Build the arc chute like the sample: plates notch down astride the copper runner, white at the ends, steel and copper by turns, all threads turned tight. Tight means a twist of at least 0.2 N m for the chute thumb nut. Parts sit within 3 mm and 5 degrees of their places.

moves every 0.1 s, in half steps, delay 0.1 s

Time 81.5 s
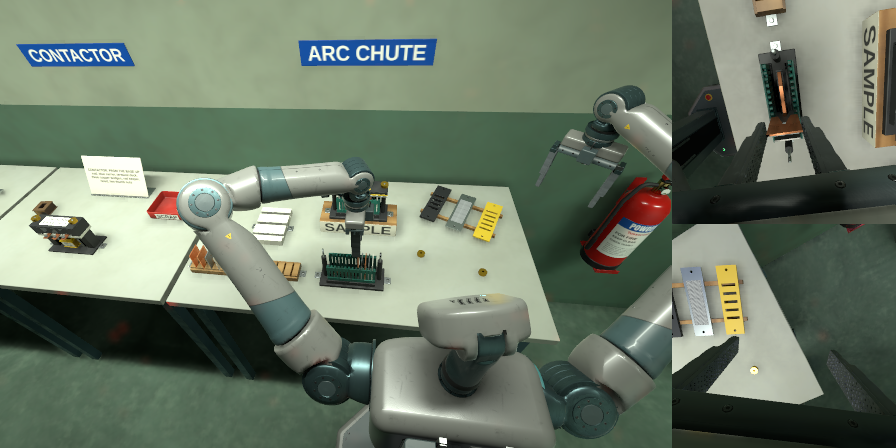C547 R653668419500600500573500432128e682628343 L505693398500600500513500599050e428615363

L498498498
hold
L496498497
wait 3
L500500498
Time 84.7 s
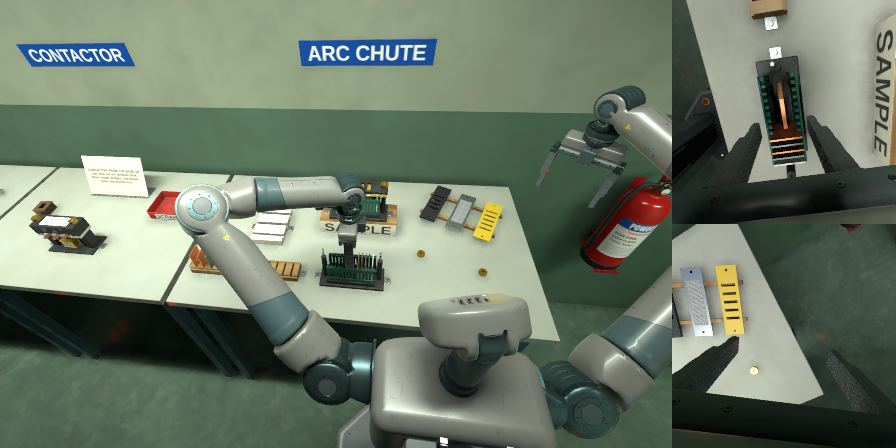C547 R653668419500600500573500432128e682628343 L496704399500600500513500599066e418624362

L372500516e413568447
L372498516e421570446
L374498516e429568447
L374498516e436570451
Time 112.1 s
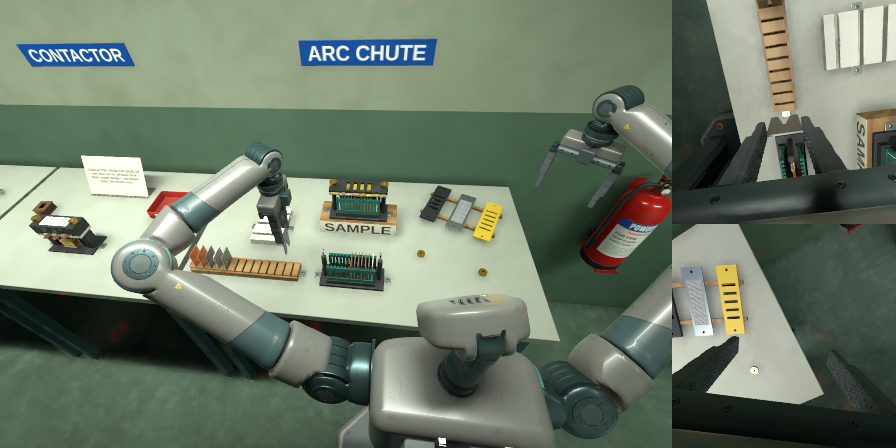C547 R653668420500600500573500432128e682628344 L456682404499600500513500599050e403626339

L630462480e567436538
L630464480e569442542
L632472480
L628486480
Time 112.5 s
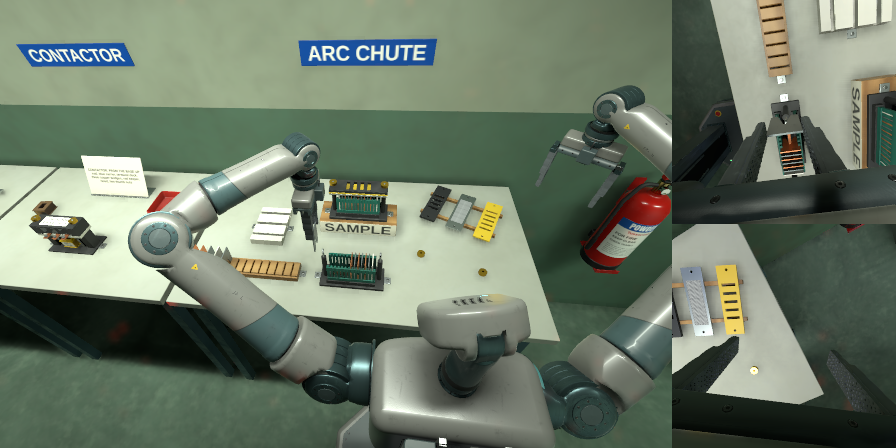C547 R653668420500600500573500432128e681628344 L479676401499600500513500599050e416614345

L612522482e564466546
L587556486e544492549
L552578491
L525578495
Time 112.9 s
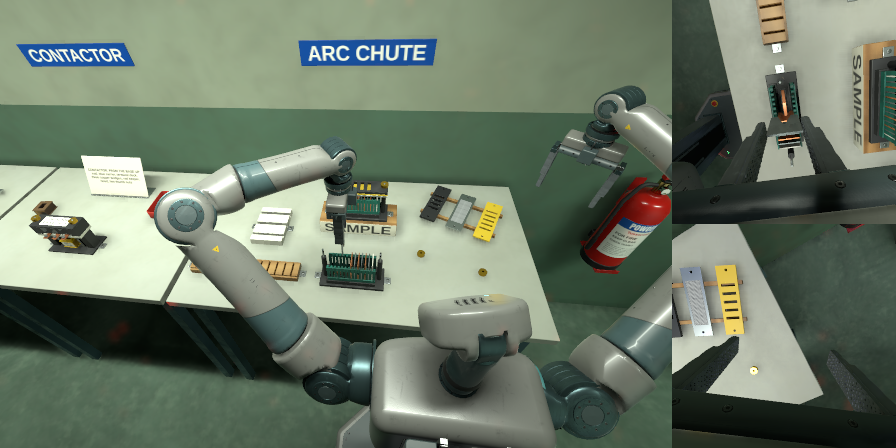C547 R654668419500600500573500432128e681628344 L496683399499600500513500599050e425610352

L507562497
L501542496
L500522498
hold
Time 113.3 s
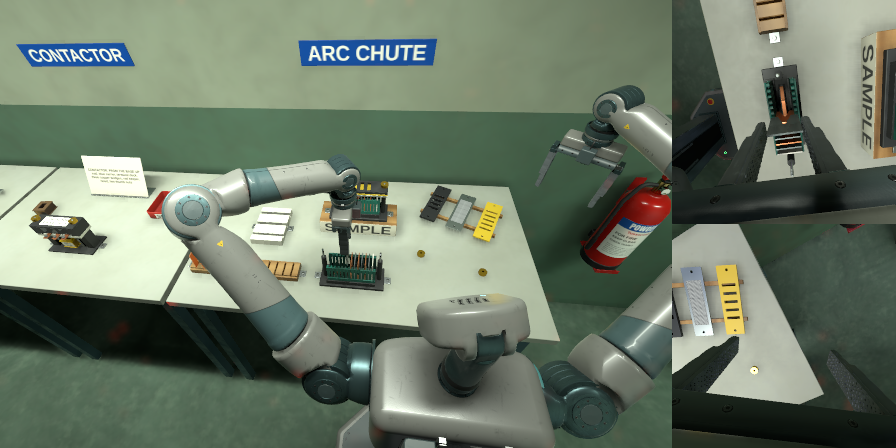C547 R653668419500600500573500432128e681628344 L497693398500600500513500599050e425612355

hold
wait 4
L496498497
hold
hold
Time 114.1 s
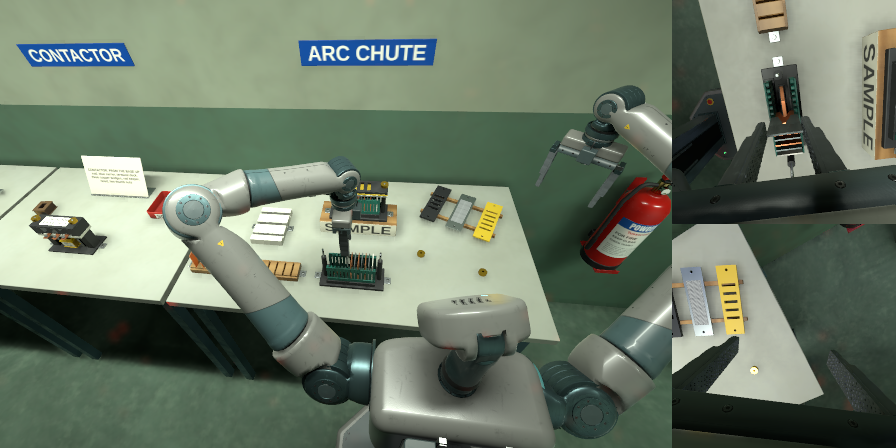C547 R653668419500600500573500432128e681628344 L497693399500600500513500599050e425612355

hold
L500500500
hold
hold
hold
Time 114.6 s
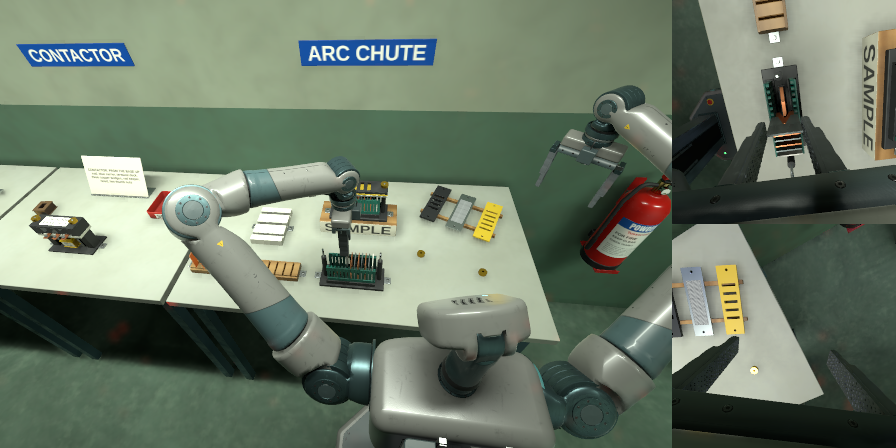C547 R653668419500600500573500432128e681628344 L497693399500600500513500599050e425612355

L500502498
L500510498
L498522498
L498542498
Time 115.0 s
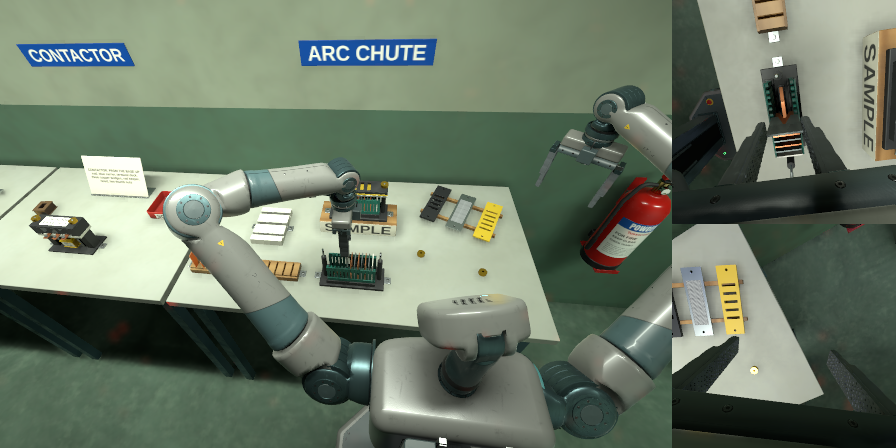C547 R653668419500600500573500432128e681628344 L497695399500600500513500599050e425613356

L499558496
L501568496
L500564498
L498548498
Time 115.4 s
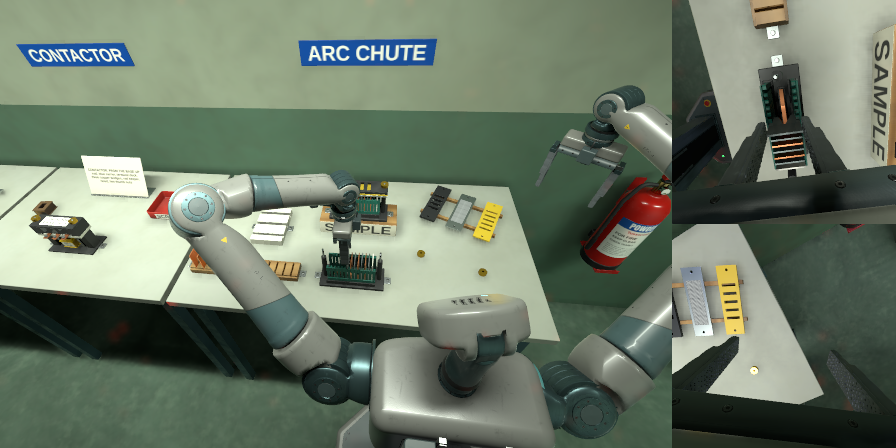C547 R653668420500600500573500432128e681628344 L497706399500600500513500599050e425615360

L498530498
hold
hold
hold
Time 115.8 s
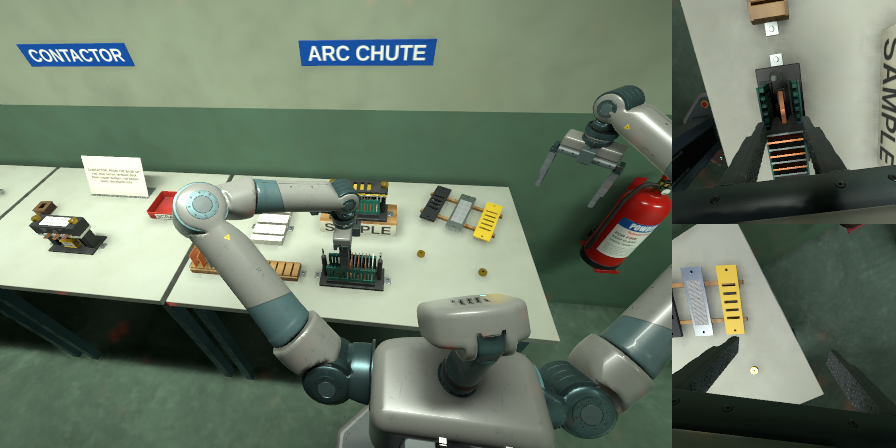C547 R653668419500600500573500432128e681628344 L497710399500600500513500599050e425616361

hold
L500500498500502500510
hold
hold
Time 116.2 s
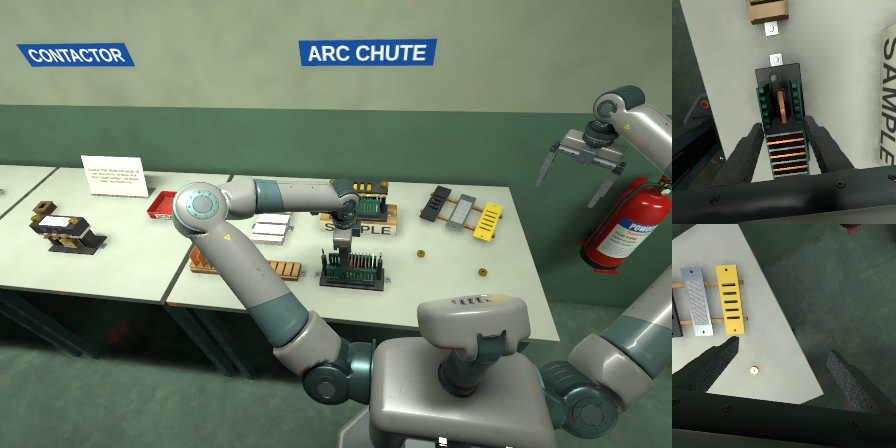C547 R653668419500600500573500432128e681628344 L497710399500600500513500599060e425616362

hold
L498494498
L498482498
L494468499500500500506
L467464501
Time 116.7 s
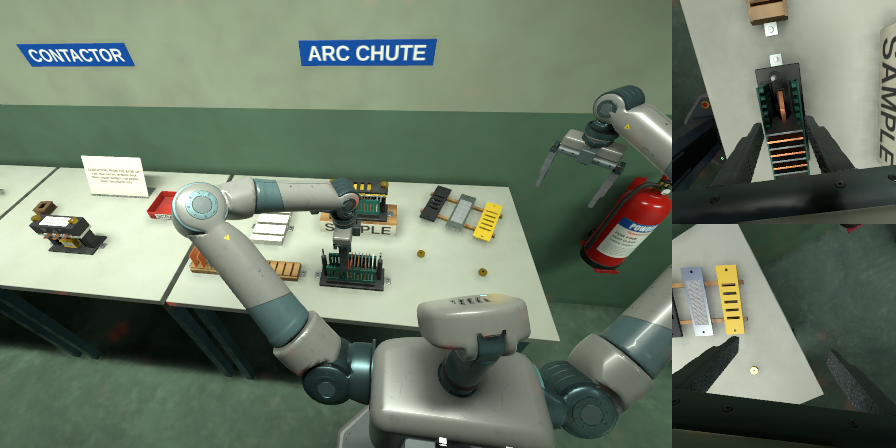C547 R653668420500600500573500432128e681628344 L497708399500600500514500599062e425616360

L434468507
L401480512
L381490515e413562455
L374496516e414572453
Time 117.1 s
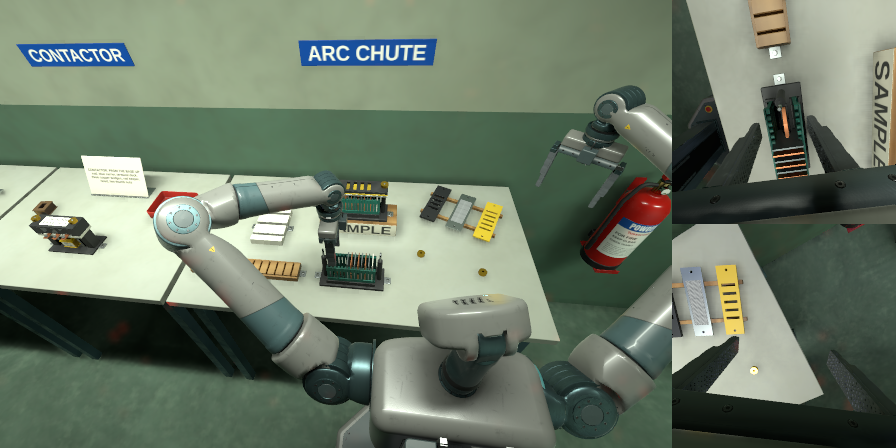C547 R653668419500600500573500432128e682628344 L482704401501600500514500599066e413622353

L372498516
L373498514
L372496516
L372496516
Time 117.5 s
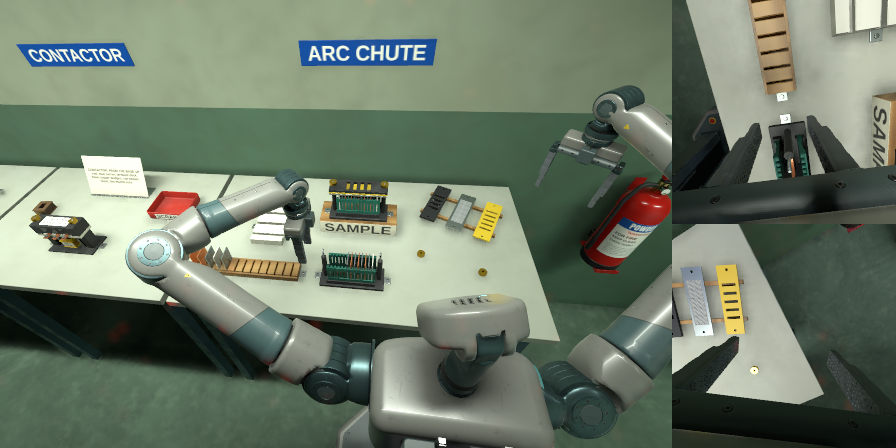C547 R653668419500600500573500432128e681628344 L460704404501600500514500599066e399636343

L372496516502498502500
L372496516
L372496516e464568473
L372496516
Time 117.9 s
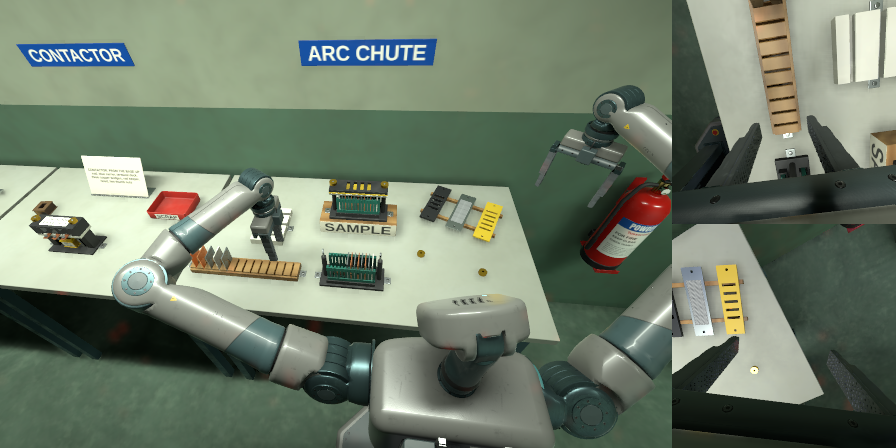C547 R653668419500600500573500432128e681628344 L437703407501600500513499599066e390649336

L372496516
L372496516
L374496516
L374496516
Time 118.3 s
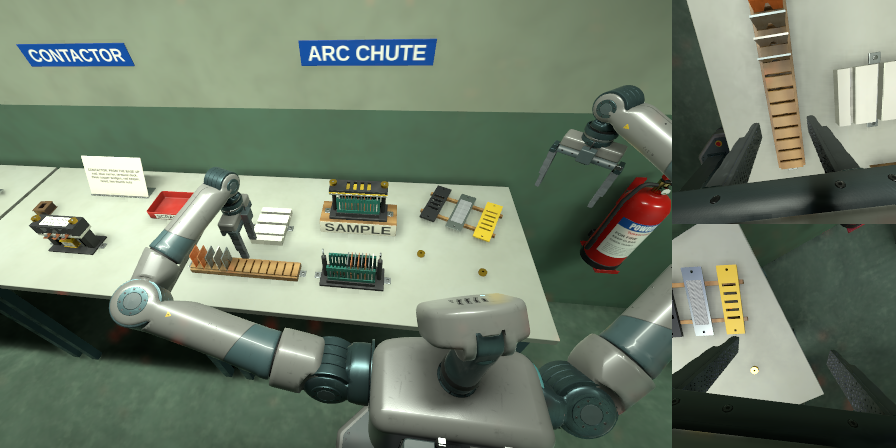C547 R653668420500600500573500432128e682628344 L414703410502600500513500599066e386659332

L372496516
L372494516
L372494516
L379494515
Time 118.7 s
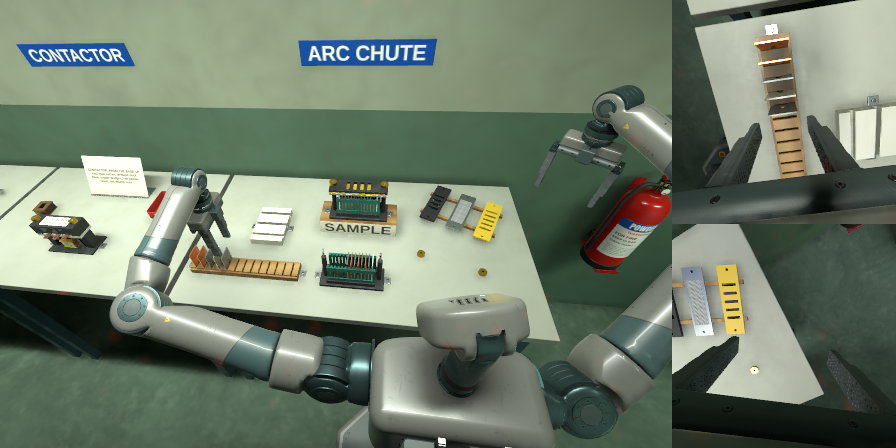C547 R653668419500600500573500432128e682628344 L392703413502600500513500599066e386661332

L387496514
L411510512e506494517
L436526507
L467534503
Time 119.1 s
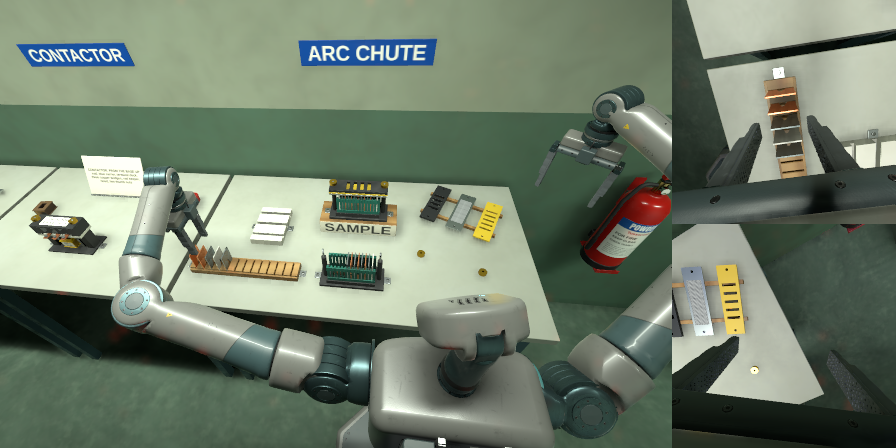C547 R653668419500600500573500432128e682628344 L375705415501600500513500599066e386661334

L486528500
L498516500
hold
hold
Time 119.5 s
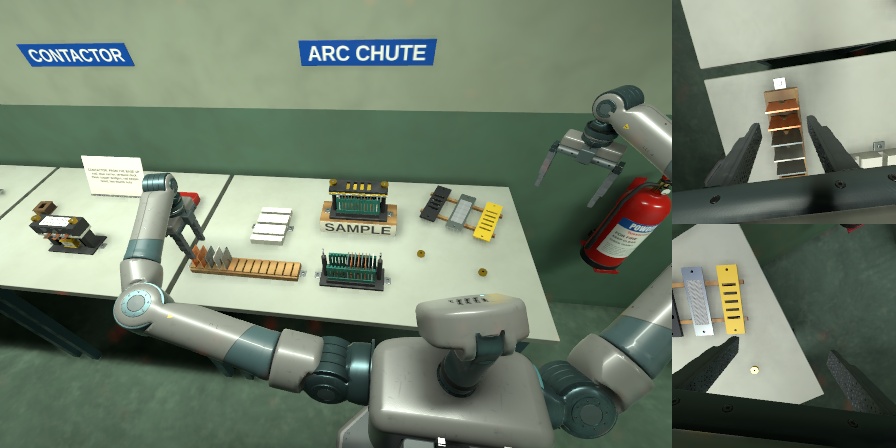C547 R653668419500600500573500432128e682628344 L373710415500600500513500599066e386663333

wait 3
L503496496
L505496497
hold
L503496496
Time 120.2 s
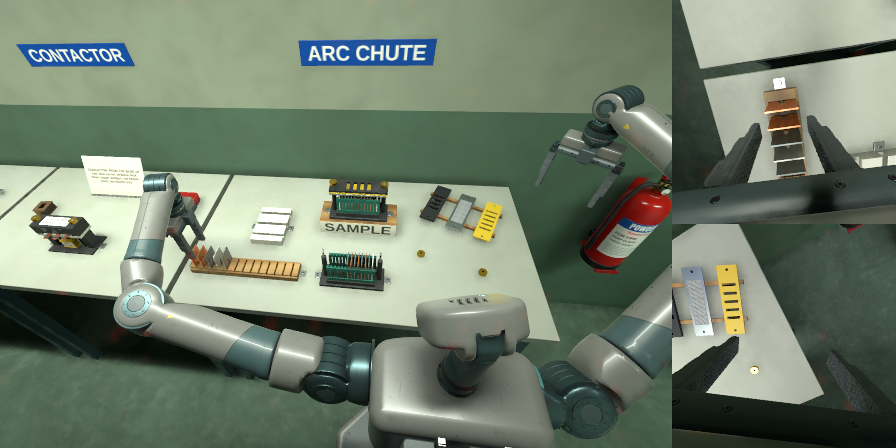C547 R653668419500600500573500432128e682628344 L373710415500600500513500599066e386663333

hold
hold
L502510498
L502524498
L503532496
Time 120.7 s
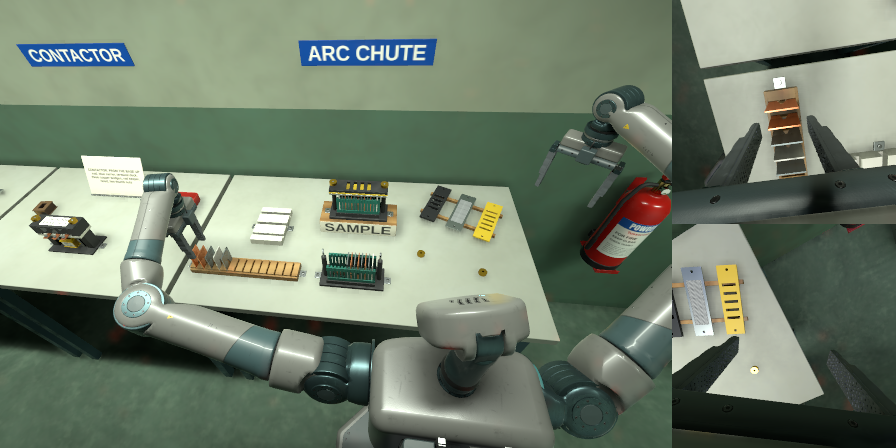C547 R653668419500600500573500432128e682628344 L373710415500600500513500599066e385664333

L501526496
L501514496
hold
L502500498
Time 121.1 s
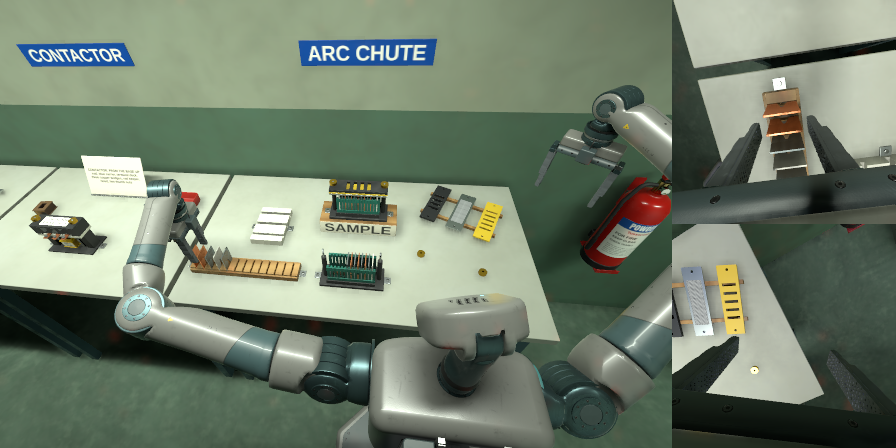C547 R653668420500600500573500432128e682628344 L373715415500600500513500599066e385667332

L502498498500500500477
hold
hold
hold
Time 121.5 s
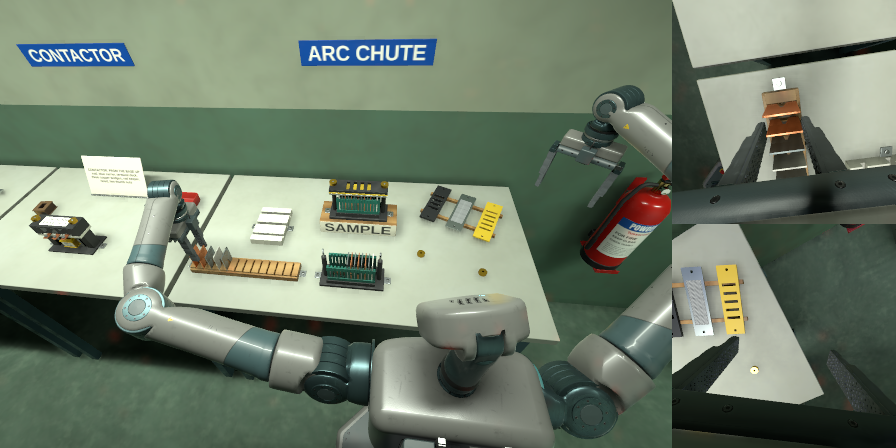C547 R653668420500600500573500432128e682628344 L373715415500600500513500599050e385666333

L503496496
L503486496500500500490
L503476496
L502466498
L502462498
L502448498
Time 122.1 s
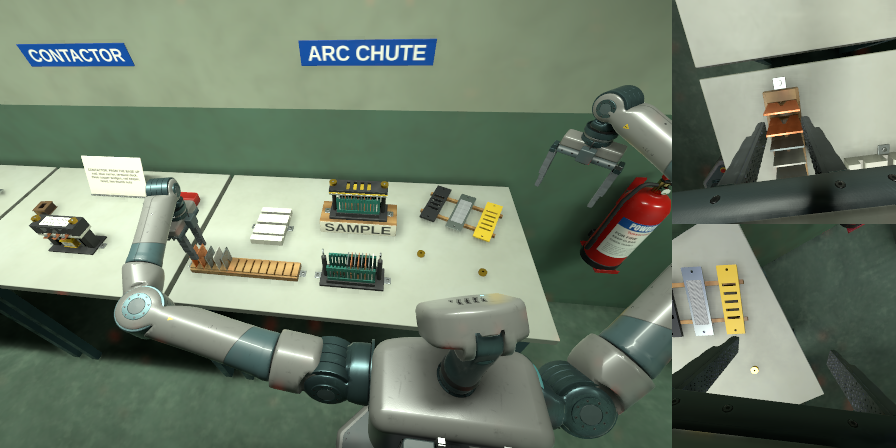C547 R653668420500600500573500432128e682628344 L373712415500600500513500599050e386664333

L505430497
L521406493
L542392492e524424503
L577404487e525414492
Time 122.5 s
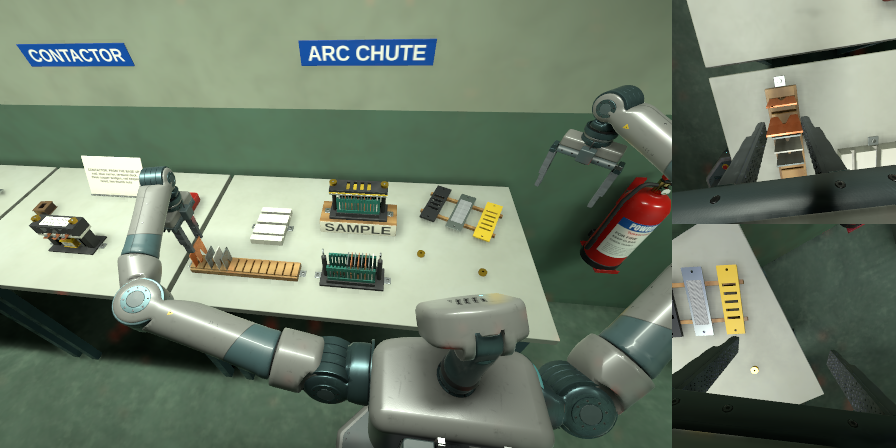C547 R653668420500600500573500432128e682628344 L375699415501600500513500599050e388655334

L604428482e527408480
L624454477e526416471
L633470477e521434477
L637480477e520450489
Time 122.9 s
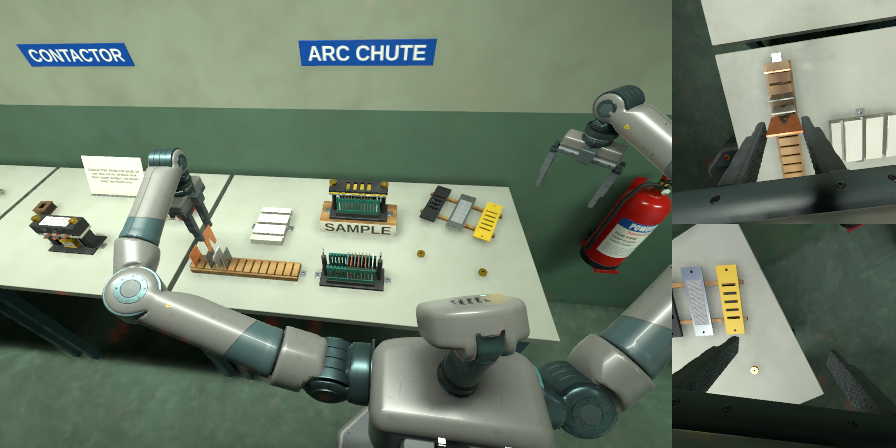C547 R653668419500600500573500432128e681628344 L393687413499600500513500599050e392640329

L639484477
L639484477
L639482477
L639480477
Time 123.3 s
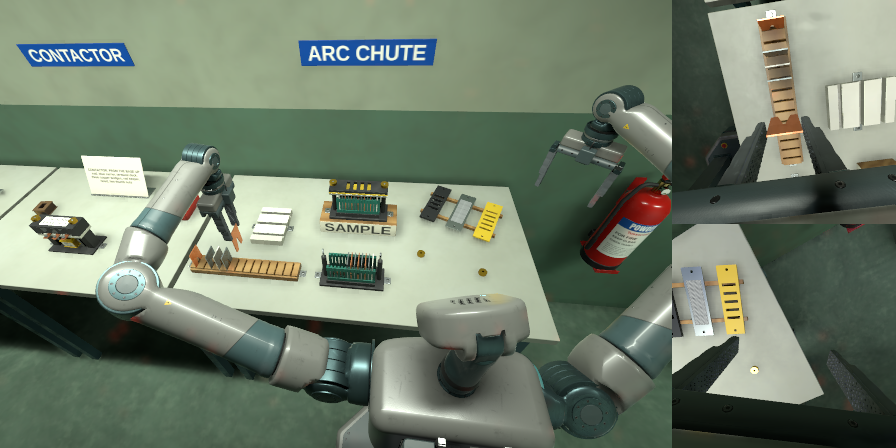C547 R653668420500600500573500432128e681628344 L417684409499600500513500599050e396633329

L639482477
L638482479
L638482479
L638482479e552444532
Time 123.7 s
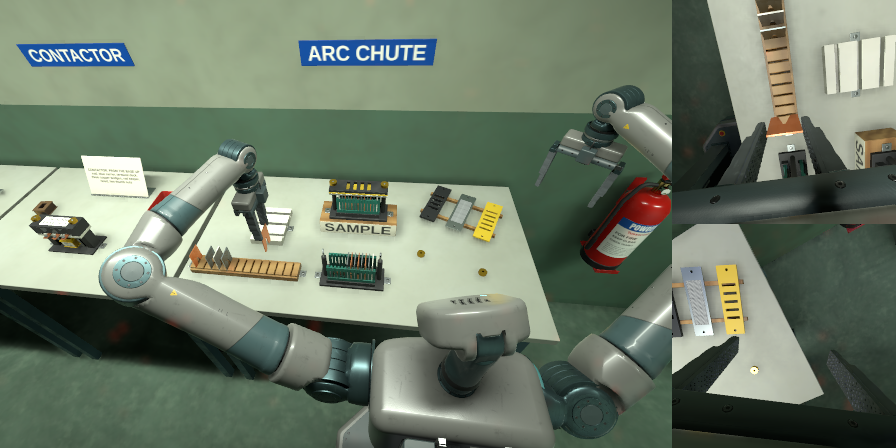C547 R653668419500600500573500432128e681628344 L441681406499600500513500599050e403622331

L639484477
L638484479
L638482479
L638484479e564460549
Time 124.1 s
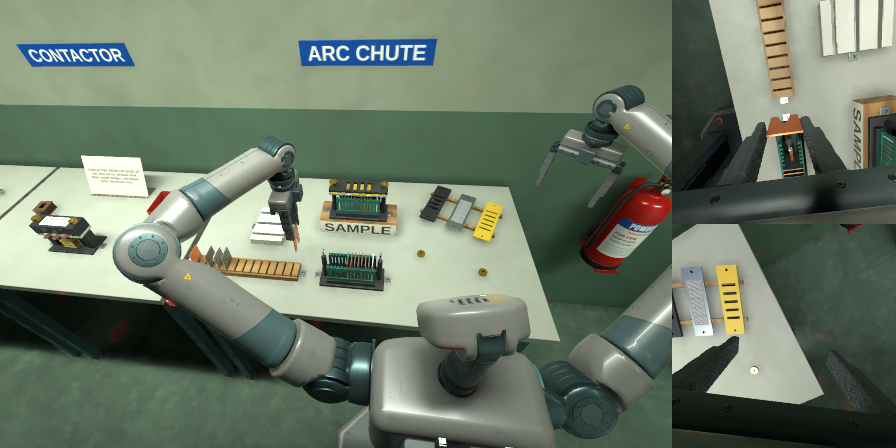C547 R653668420500600500573500432128e682628344 L465679403499600500513500599050e415611336

L636490479e551484568
L622518481e535510584
L601546484e531514577
L566570489
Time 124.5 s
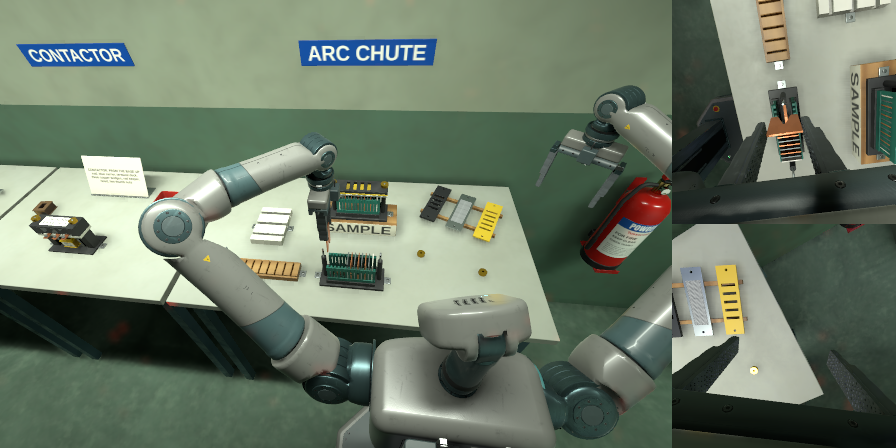C547 R653668419500600500573500432128e682628344 L488679400499600500513500599050e423609348

L535574493
L513562496
L503542496
L500522498
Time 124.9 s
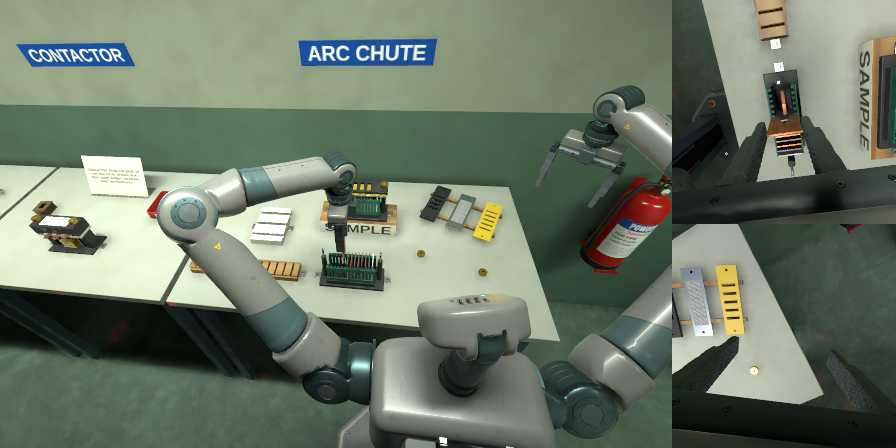C547 R653668419500600500573500432128e682628344 L495691399500600500513500599050e424611353

hold
hold
hold
L498498498
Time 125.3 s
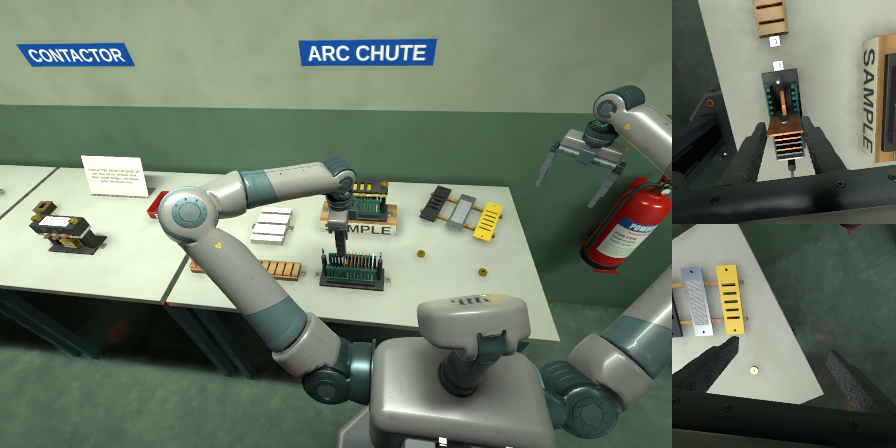C547 R653668419500600500573500432128e682628344 L495693399500600500513500599050e424612353

hold
hold
L498500500
L496500499
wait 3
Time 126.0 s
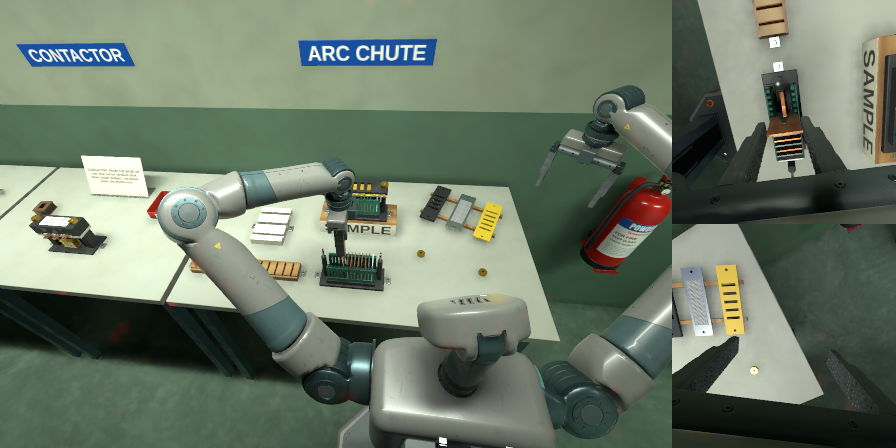C547 R653668419500600500573500432128e682628344 L494693399500600500513500599050e423612353

hold
L500500498
L500502498
L500510498
L499520496
L498540498
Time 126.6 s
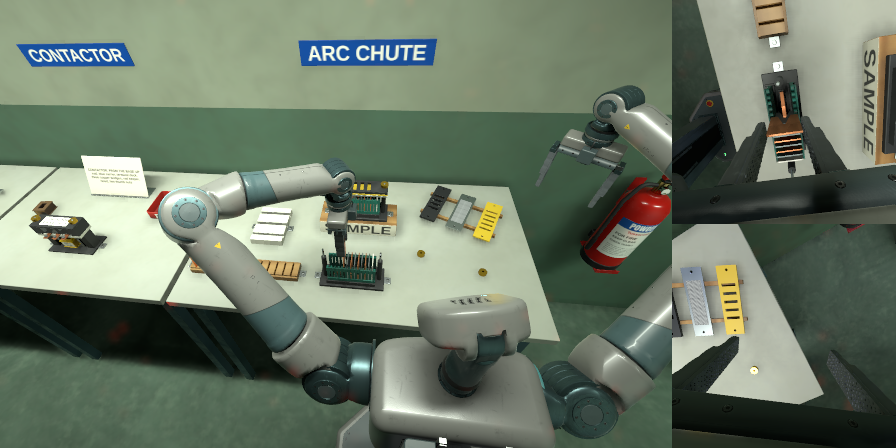C547 R653668419500600500573500432128e682628344 L494695399500600500513500599050e423612354

L498558498
L500568498
L500566498
L500548498
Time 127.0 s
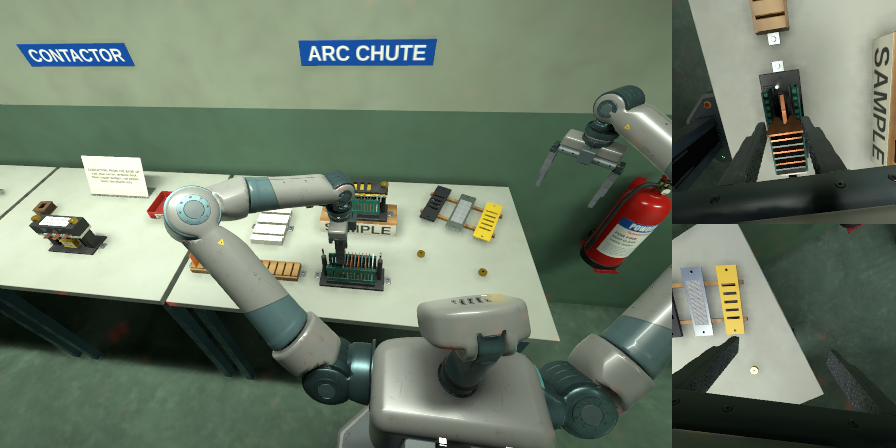C547 R653668420500600500573500432128e682628344 L494706399500600500513500599050e423615358

L499530496
L498512498
hold
hold
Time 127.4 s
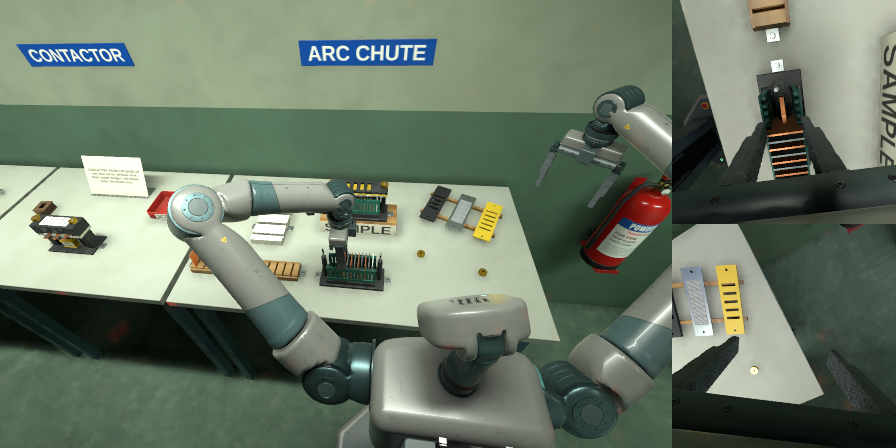C547 R653668419500600500573500432128e682628344 L494710399500600500513500599050e423616359

hold
L500500498500500500510
hold
hold
hold
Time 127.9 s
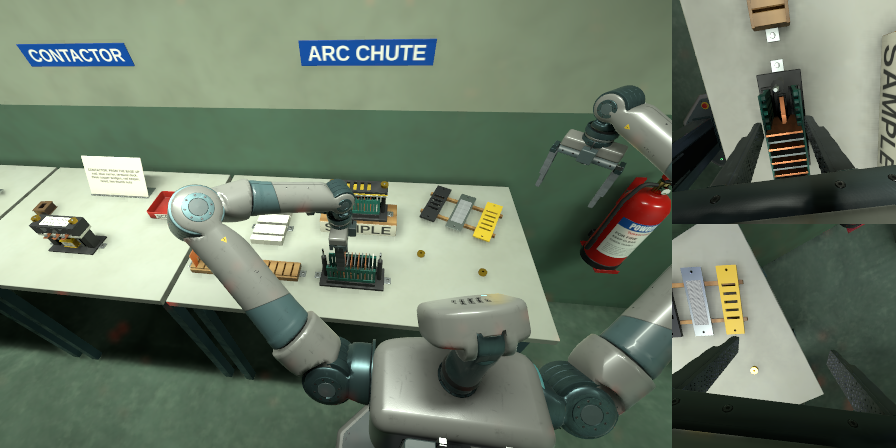C547 R653668419500600500573500432128e682628344 L494711399500600500513500599060e423616359

L500494498
L500480498
L492464499500500500506
L459462502
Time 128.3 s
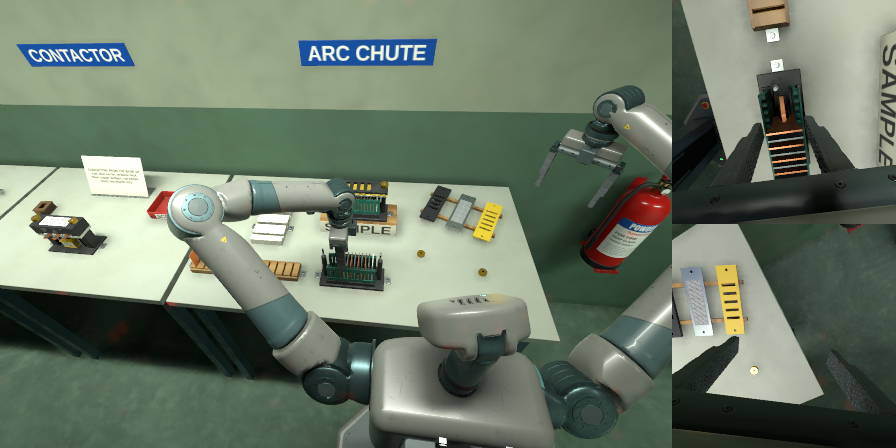C547 R653668420500600500573500432128e682628344 L494708399500600500513500599066e423616358

L420472509
L387486514
L370494516
L364498517e414578451
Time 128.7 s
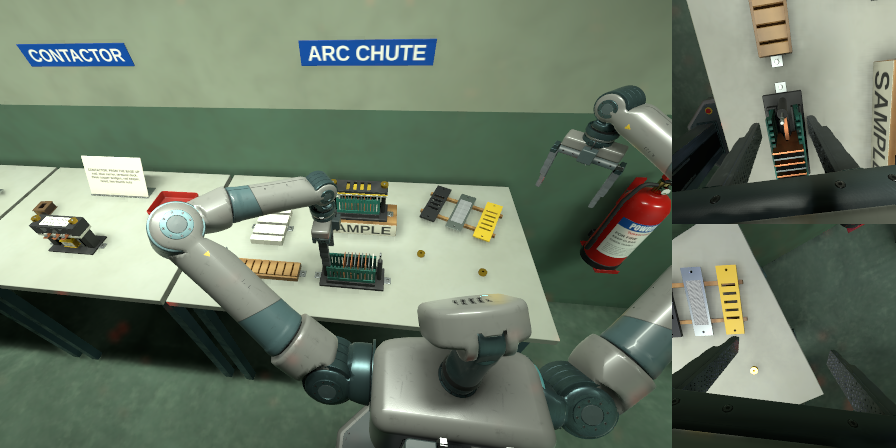C547 R653668419500600500573500432128e682628344 L477704401501600500513500599066e410623350

L362498517e420582452
L362498519e430582454
L362500517e441578457
L362500517e449576460
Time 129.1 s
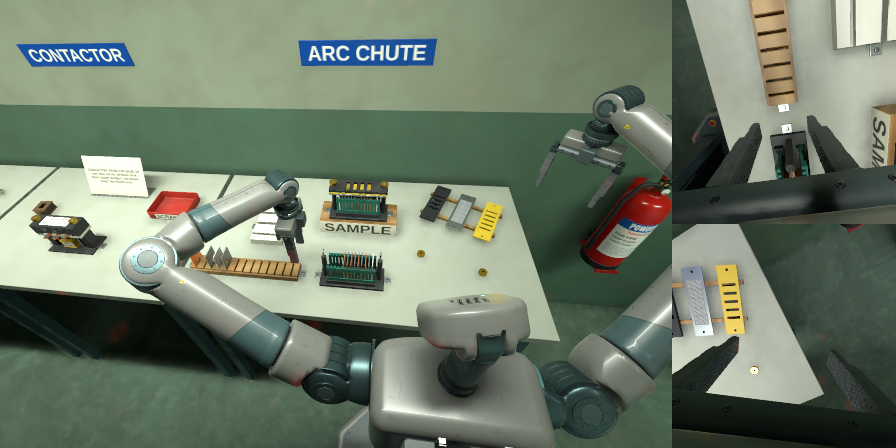C547 R653668419500600500573500432128e682628344 L453704405502600500513500599066e396639340

L364498517e456572465
L364498519
L362498519
L362498517
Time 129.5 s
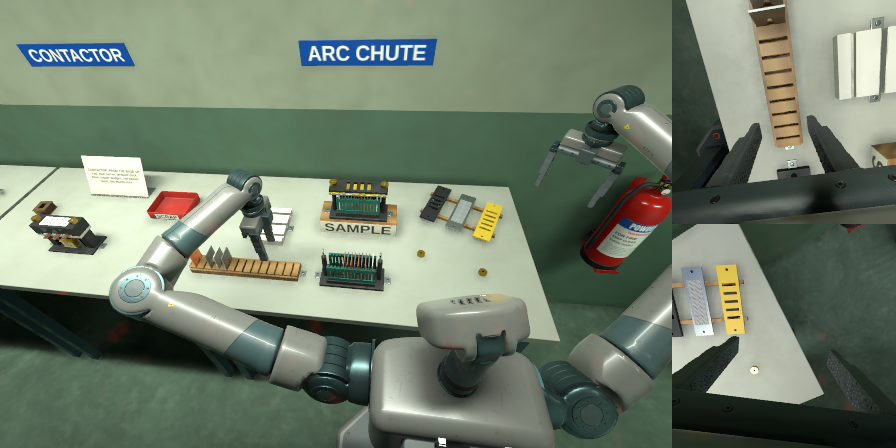C547 R653668419500600500573500432128e682628344 L429704408502600500513500599066e389652334

L362498517
L366498515501500504500
L372500516
L393506513
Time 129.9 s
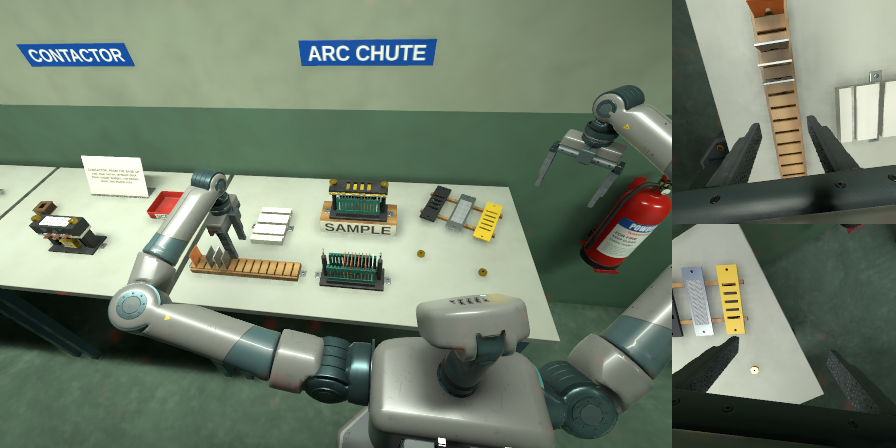C547 R653668419500600500573500432128e682628344 L405705411501600500513500599066e386660331

L418514510
L451522505
L478524501
L494516499
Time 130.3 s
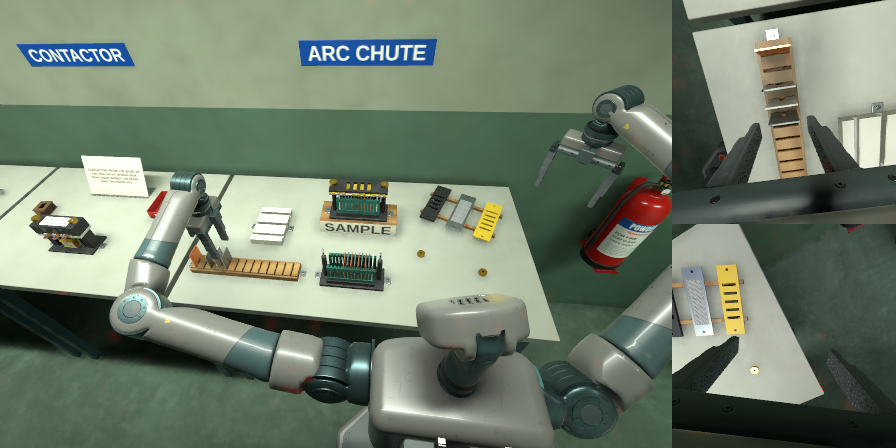C547 R653668420500600500573500432128e682628344 L394708412501600500513500599066e385664331

hold
hold
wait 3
L505496497
hold
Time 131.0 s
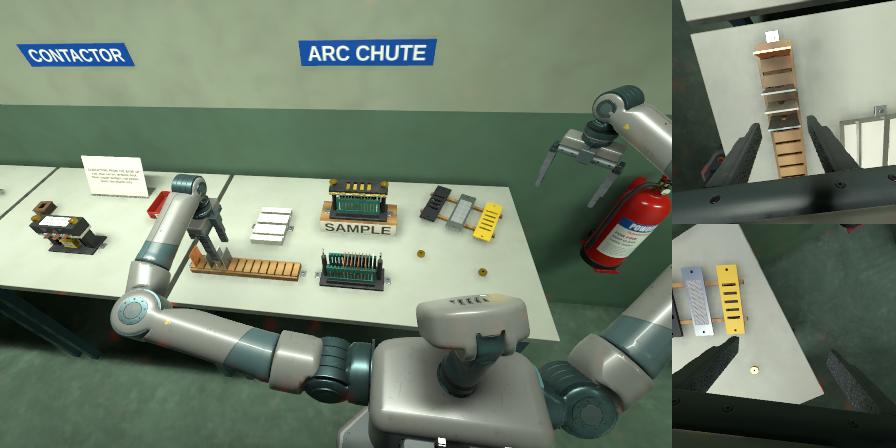C547 R653668420500600500573500432128e682628344 L394709413500600500513500599066e385664331

hold
hold
hold
L500510498
L501524496
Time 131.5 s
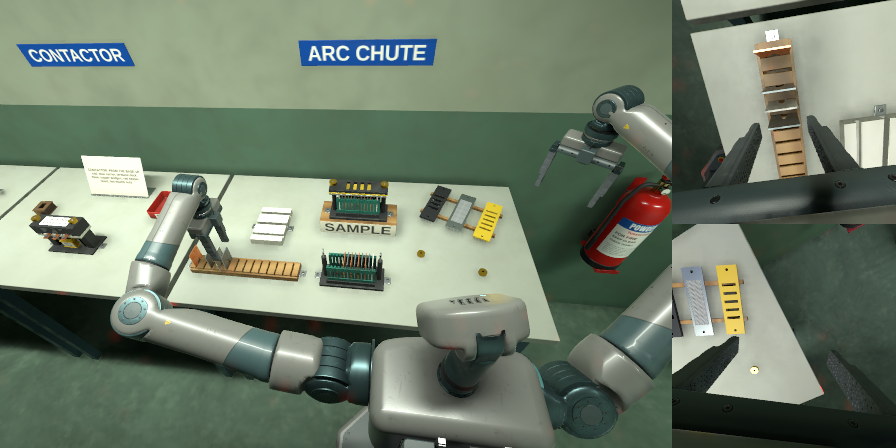C547 R653668420500600500573500432128e682628344 L394709413500600500513500599066e385664330

L503532496
L503528496
L503516496
hold
